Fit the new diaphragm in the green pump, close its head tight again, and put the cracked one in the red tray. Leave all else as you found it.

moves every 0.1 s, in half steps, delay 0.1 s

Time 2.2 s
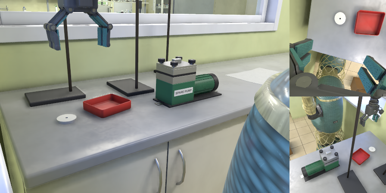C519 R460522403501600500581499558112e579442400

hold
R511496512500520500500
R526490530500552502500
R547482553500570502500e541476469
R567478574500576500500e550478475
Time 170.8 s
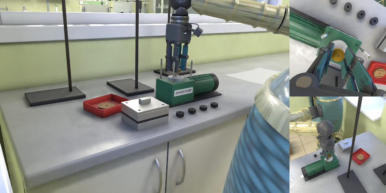C519 R528546473500600500427500432028e645514452

R500498498
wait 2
R500506498
R500512498
R500518500
R498518500500506500500
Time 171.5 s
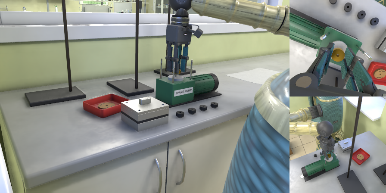C519 R528547473500600500427500432028e645515452

R500516500500544500500
R500504500500582500500e502496498
R500502500500600500500
R500502500498604502500
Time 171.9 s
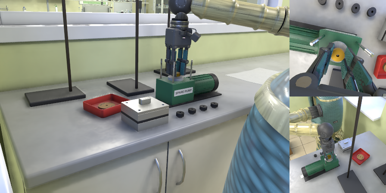C519 R528550473500600500409500457028e645515452

R500502500500606502500e501484494
R500502500500606502500
R500502500498604502500e503486494
R500502500500606502500
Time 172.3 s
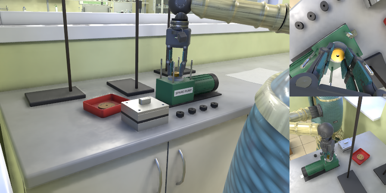C519 R528550473500600500406500533028e646511450

R500502500500604502500e501486494
R500502500500604502500
R498502500500604502500e501486494
R498502500500604502500
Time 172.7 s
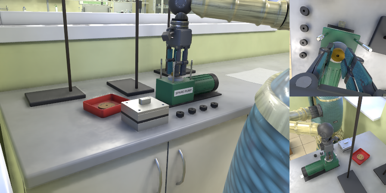C519 R528550473500600500456500590028e646508449

R498502500498602502500e501482492
R498502500498604502500e503484492
R498502500498604502500
R498502500498606502500e499482492
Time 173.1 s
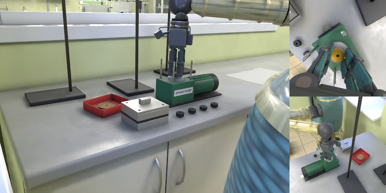C519 R528550473500600500532500595028e646504447

R498502500498606502500
R498502500498604502500e499482492
R498502500500602502500
R498502500500602502500e499482492
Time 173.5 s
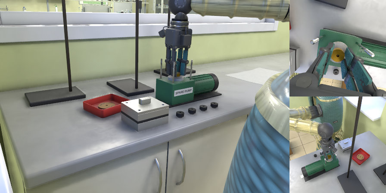C519 R528550473500600500590500544028e646499445

R498502500498602502500
R498502500498604502500e499480490
R498502500500604502500
R498502500500604502500e498476488
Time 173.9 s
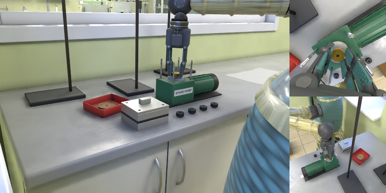C519 R528550473501600500595499468028e645494443

R498502500500604502500
R498502500500606502500e498474486
R498502500500606502500
R498502500500584502500e498480488
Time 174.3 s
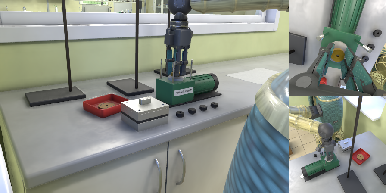C519 R528550473501600500545500411028e644488440

R498502500500542502500
hold
hold
R498502500500498500510
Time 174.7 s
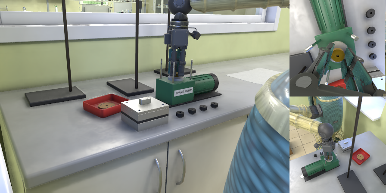C519 R528550473500600500507500400028e644485438

R498500500500490500500
R500498500502454500500e507516509
R500496498502414500500
R500500498500396500500e508530515
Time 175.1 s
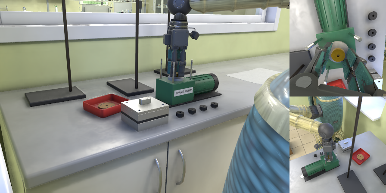C519 R528550473500600500522500402038e644487439

R498500500500396500500e506534517
R500500500500396498500
R500498500502396498500e504526513
R498498498502396500500
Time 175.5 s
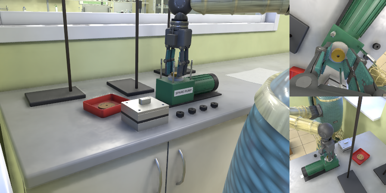C519 R528550473500600500584500446038e645492442

R500500500500396500500e504526513
R500500500500398498500
R500500498502398498500e501524510
R498500498502396498500
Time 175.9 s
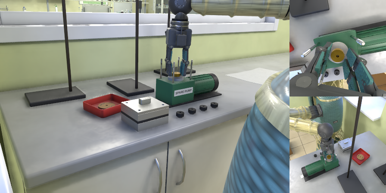C519 R528550473500600500598500520038e646498445

R500500500500398500500e501524510
R500500500500396498500
R500500500502396498500e501522510
R498498498502396500500
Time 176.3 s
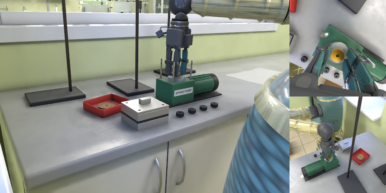C519 R528550473500600500555500583038e646502446

R500498498500396498500e501520508
R500500498500396498500
R498500500500398498500e499520508
R500500500502398498500
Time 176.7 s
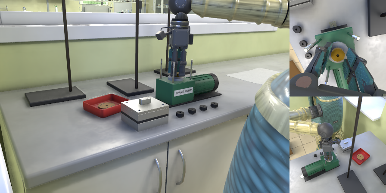C519 R528550473500600500480500598038e646507448

R500500500502396500500e501518506
R500498498500396500500
R498500498500396498500e499518508
R498500500502396498500
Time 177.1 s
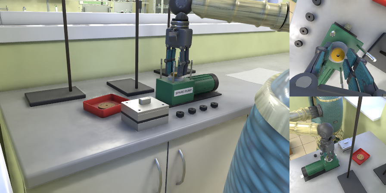C519 R528550473500600500417500556038e646510450

R500500500502396498500e499518506
R500498498500400500462
R498500498500432500500
R498498500500472500500
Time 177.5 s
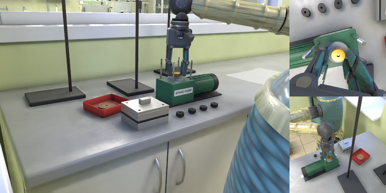C519 R528550473500600500402500482034e646514451

hold
R500498500500504498500
R500498500500536500500e500498500
R500498500500576500500
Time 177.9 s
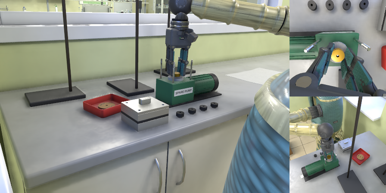C519 R528550473500600500404500471028e645514451

R500498500500600500500e501488496
R500498500500606500500
R500498500500604502500
R500498500500604502500e503486494
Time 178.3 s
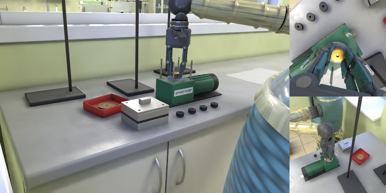C519 R528550473500600500406500535028e646511450

R500498500500606502500
R500498500500604502500
R500500500500604502500e501484492
R500500500500604500500
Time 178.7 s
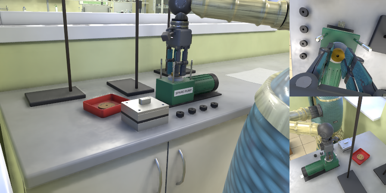C519 R528550473500600500458500591028e646507449

R500500500500604502500e501486494
R500500500500604502500
R500500500498604502500e501482492
R500500500498604500500
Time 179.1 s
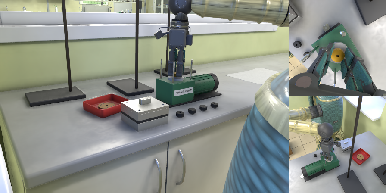C519 R528550473500600500534500594028e646504447

R500500500498604500500e499482492
R500500500498604502500
R500500500498606502500e499480492
R500500500498604502500
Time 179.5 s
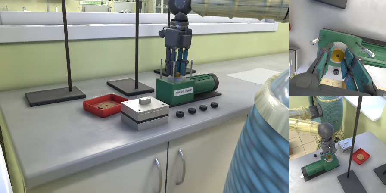C519 R528550473500600500590500543028e646499445

R498500500500604502500e499480490
R498500500500604502500
R498500500500604502500e500478488
R498500500500602502500
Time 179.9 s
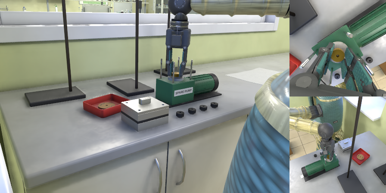C519 R528550473500600500594500466028e645494443

R500500500500604502500e498476488
R498500500500606502500
R498500500500608502510e496470483
R498500500500580502500
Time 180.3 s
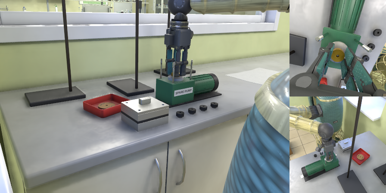C519 R528550473500600500543500410028e644488440

R500500500500538502500
hold
hold
R498498498500470500500e501510506
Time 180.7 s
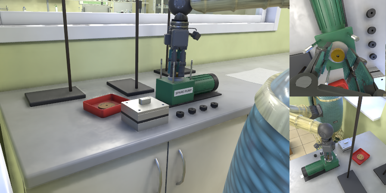C519 R528550473500600500508500400038e644486438

R498498498502428498500e504524513
R500500500502402498500
R500500500500396498500e506530517
R500498500500394498500
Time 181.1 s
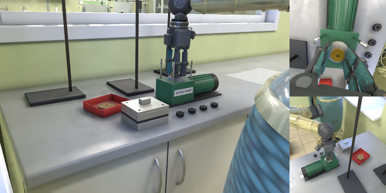C519 R528550473500600500550500413038e645489440

R500500500500396500500e504528515
R500500498500396500500
R500500500502396500500e502528512
R498500500502396498500
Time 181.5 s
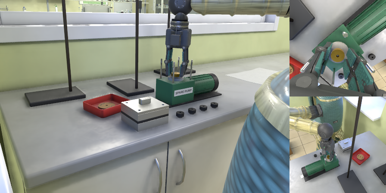C519 R528550473500600500597500474038e646495443

R498500498502396498500e500526512
R500498498500396498500
R500500500500398498500e501522510
R498500500500396500500
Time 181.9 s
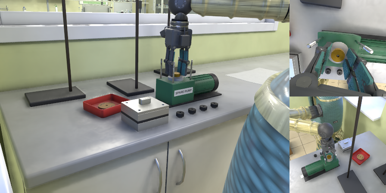C519 R528550473500600500587500550038e646500446

R498500498500396500500e501522508
R500498498502398498500
R500498500502396498500e501520508
R500498500502396498500
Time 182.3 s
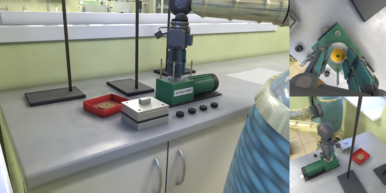C519 R528550473500600500527500596038e646504447

R500502500500398500500e501520508
R500500498500396500500
R500500498502396498500e497518508
R498498498502396498500
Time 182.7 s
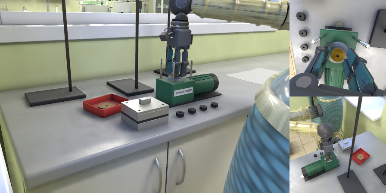C519 R528550473500600500451500587038e646508449

R498500500500398498500e497518508
R500498500500396498500
R500500500500396500500e499518506
R498498498502396500500
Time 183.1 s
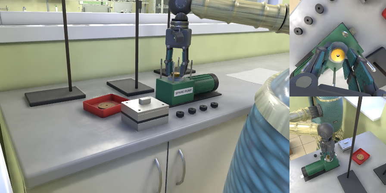C519 R528550473500600500404500528038e646512451

R498500498502418500462
R498500500500458498500e497508504
hold
R500498500
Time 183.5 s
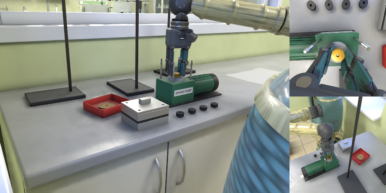C519 R528550473500600500404500471029e645514451

hold
hold
R500500500500544500500
R500500500500586500500e503488496
R500500500500604502500
